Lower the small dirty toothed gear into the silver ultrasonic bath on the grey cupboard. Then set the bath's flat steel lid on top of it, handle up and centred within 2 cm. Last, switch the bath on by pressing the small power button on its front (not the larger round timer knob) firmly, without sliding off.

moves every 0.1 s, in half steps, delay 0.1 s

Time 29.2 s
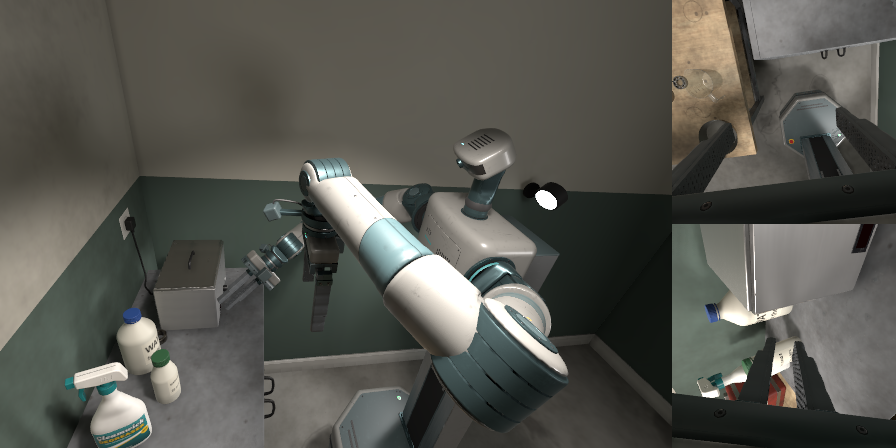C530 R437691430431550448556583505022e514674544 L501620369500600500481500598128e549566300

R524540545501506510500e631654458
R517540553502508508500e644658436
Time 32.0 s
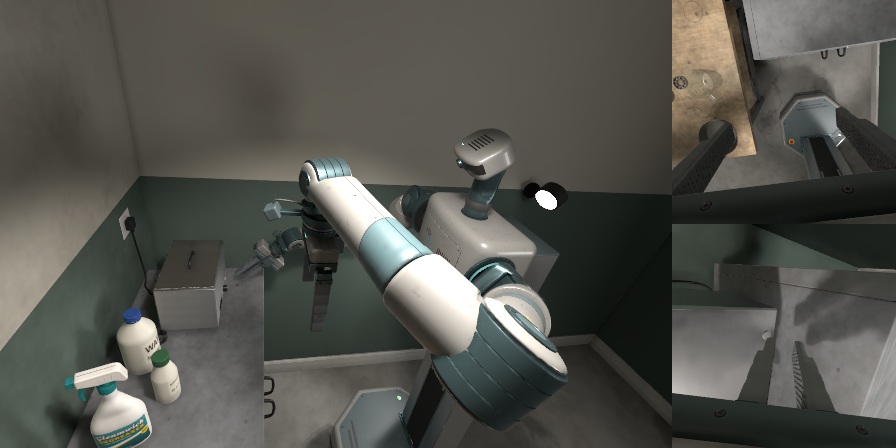C530 R428717496426566486564575513010e546694553 L501620369500600500481500598128e549566300

R460520492
R465514493
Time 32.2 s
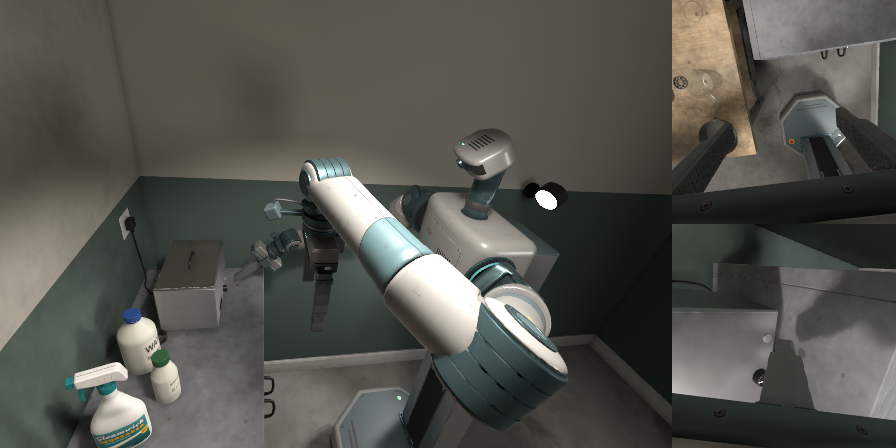C530 R424720495426566486565575513000e543694550 L501620369500600500481500598128e549566300

R472508492
R477502495
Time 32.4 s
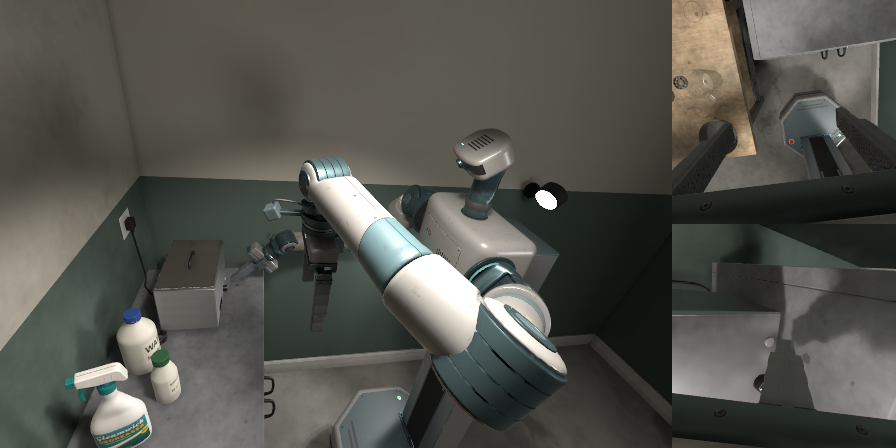C530 R421721495426566486565575513000e541694549 L501620369500600500481500598128e549566300

R479500496
R480500495
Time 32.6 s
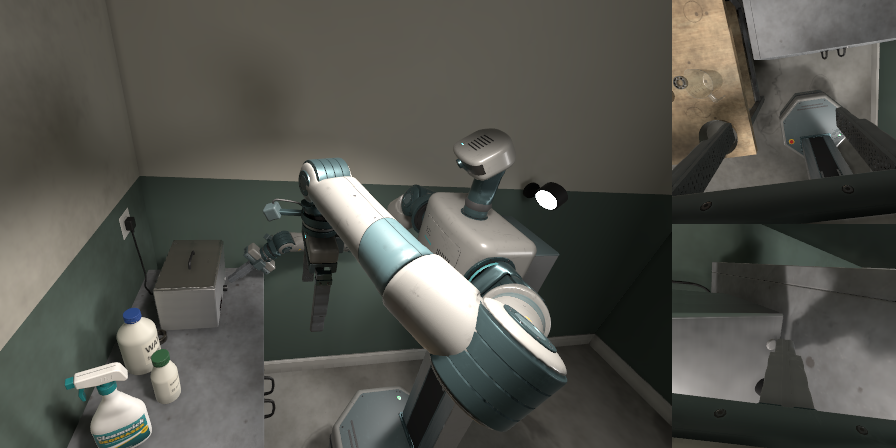C530 R419721494426566486565575513000e540694548 L501620369500600500481500598128e549566300

R480498495
hold
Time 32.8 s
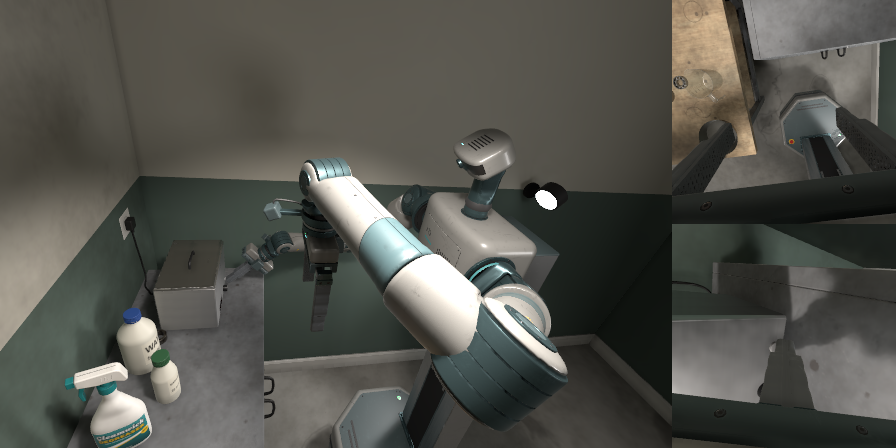C530 R418722494426566486565575513000e539694547 L501620369500600500481500598128e549566300

R488498497499500502500e492506483
Re495506485
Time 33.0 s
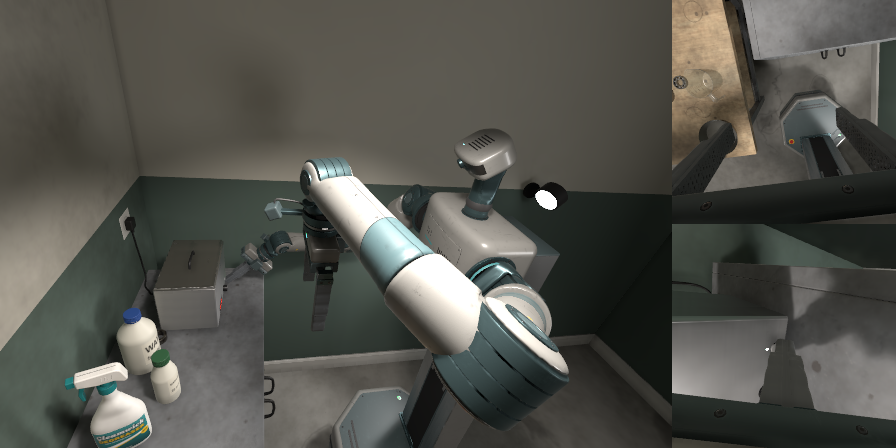C530 R418722494426566486565575513000e538694547 L501619369500600500481500598128e549566300

R492498498
R511496502
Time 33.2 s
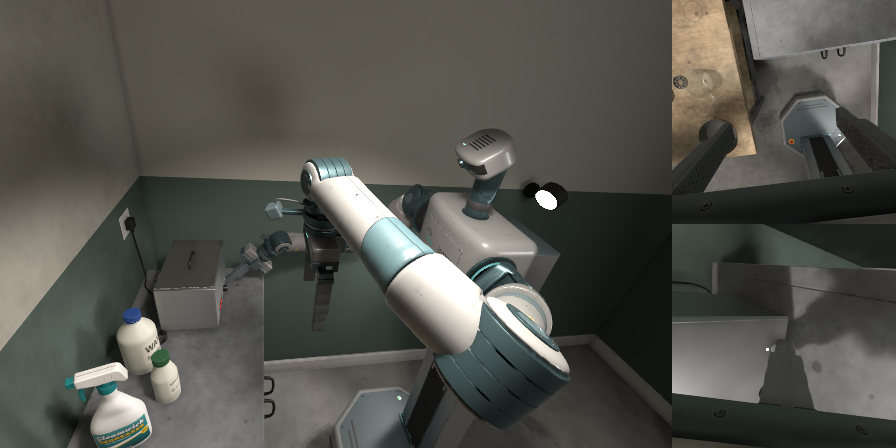C530 R417722494426566486565575513000e539694546 L501619369500600500481500598128e549567300

R530494504 L500500500
R547492507
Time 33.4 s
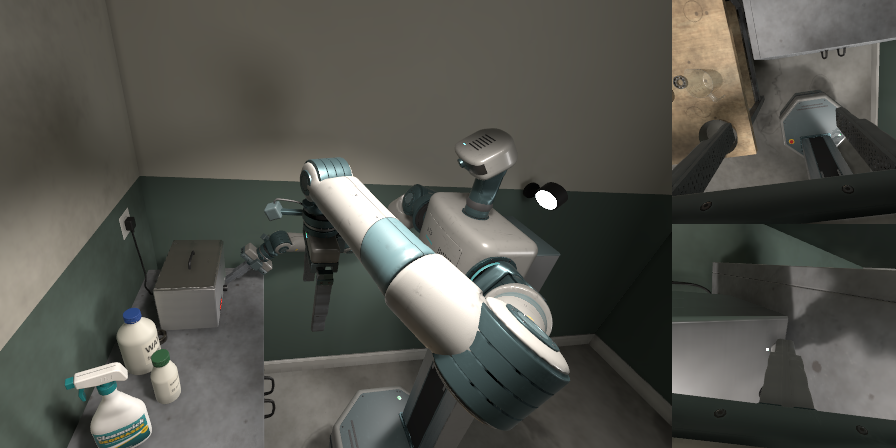C530 R418722494426566486565575513000e539695546 L501620369500600500481500598128e549567300

R553490509
R542492507
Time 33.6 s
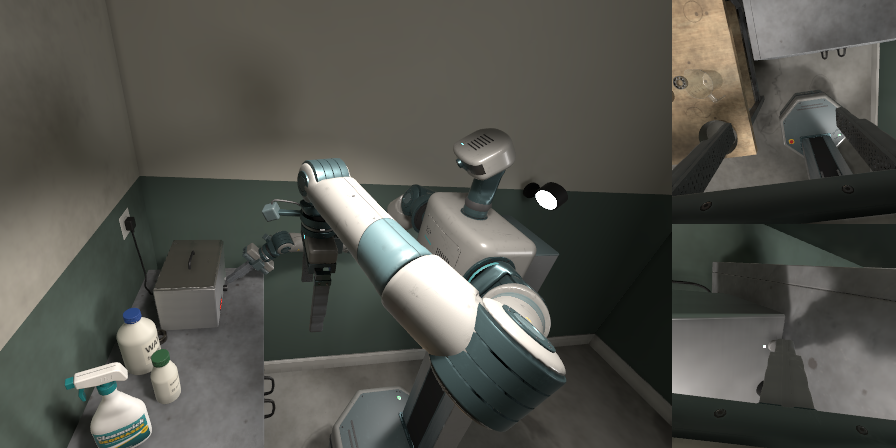C530 R420721494426566485564575513000e541695548 L500620368500600500481500598128e549567300

R526494504
L503498499
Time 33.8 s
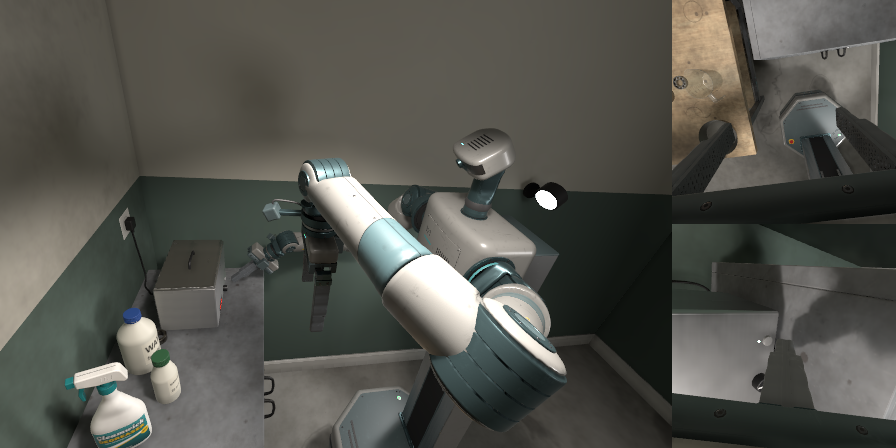C530 R425721495426565485564576513000e545695550 L501620369500600500481500598128e549566300

hold
hold
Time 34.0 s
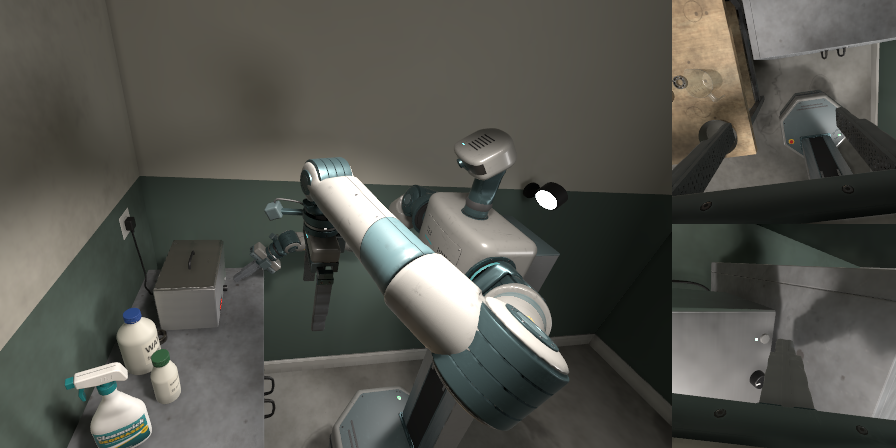C530 R425720495426565485564576513000e545695550 L501619369500600500481500598128e549566300

R503498499
R509488496
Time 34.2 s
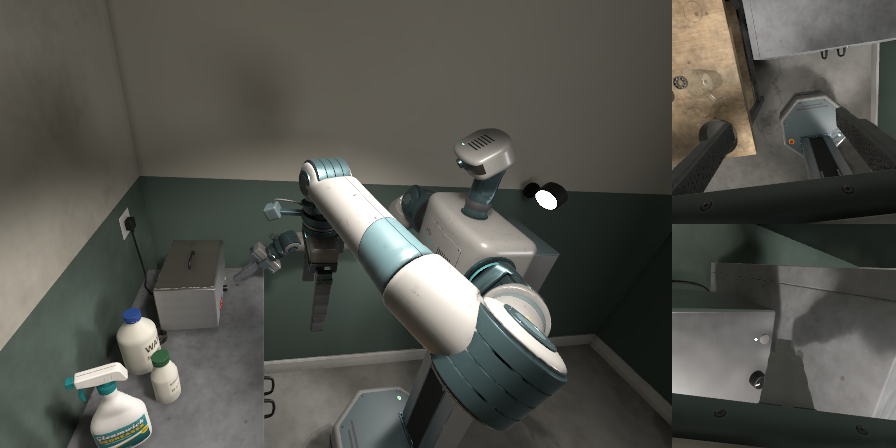C530 R425721495426565485564576513000e545695550 L501620369500600500481500598128e549566300

R518474490
R529454483
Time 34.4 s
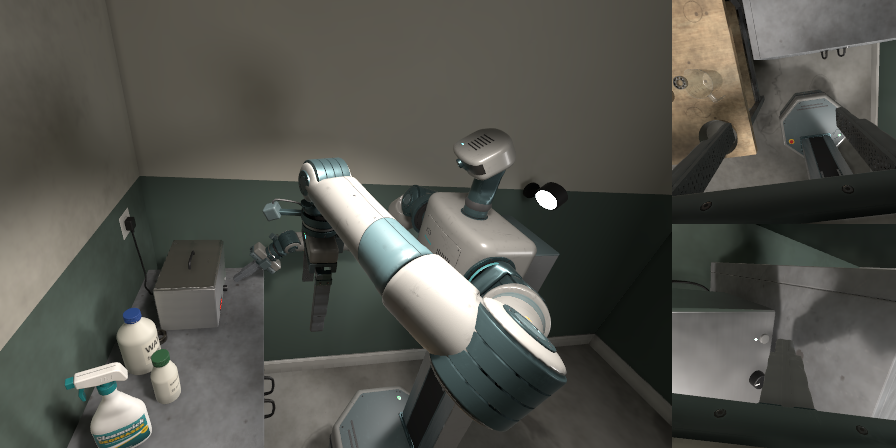C530 R426720495426565485564576513000e545695551 L501620369500600500481500598128e549566300

R540434473
R549418466
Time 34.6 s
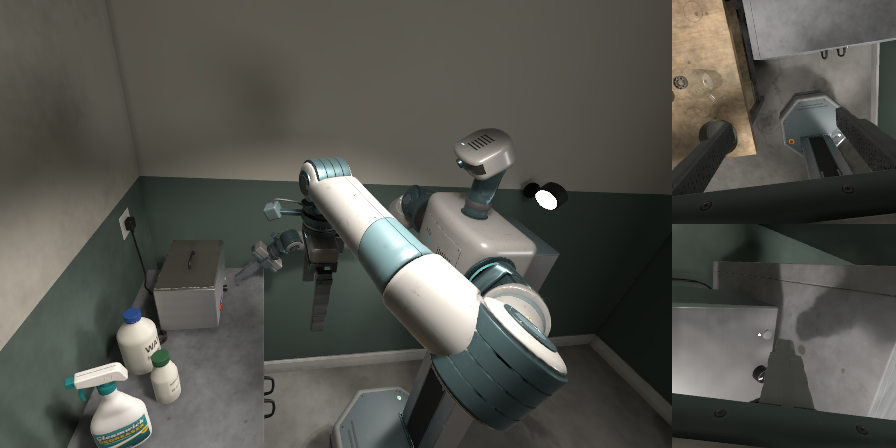C530 R428716494426565485564576513000e545694551 L501620369500600500481500598128e549566300

R553412462
R550420467
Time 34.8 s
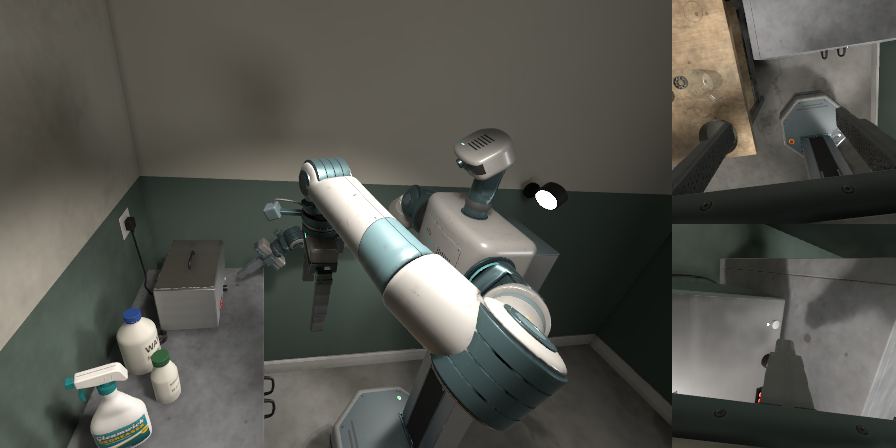C530 R431711492426565485564576513000e545694551 L501620369500600500481500598128e549566300

R542436474e483498490
R529458483
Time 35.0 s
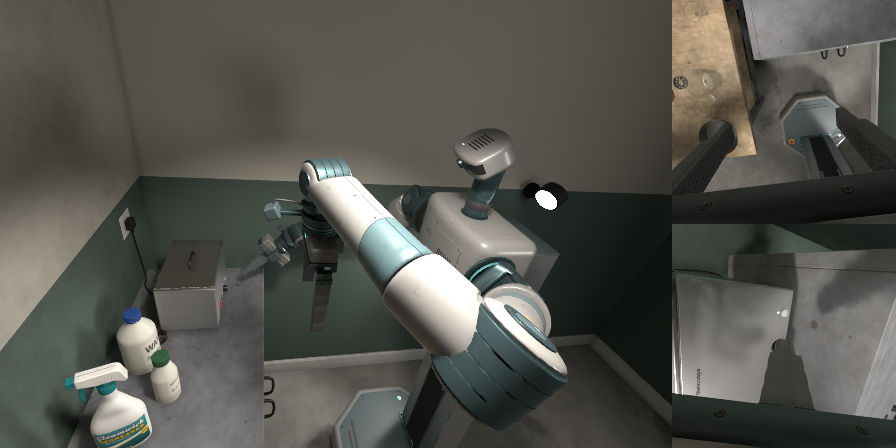C530 R435704489426565485564576513000e543693551 L501620369500600500481500598128e549566300

R516476489
hold
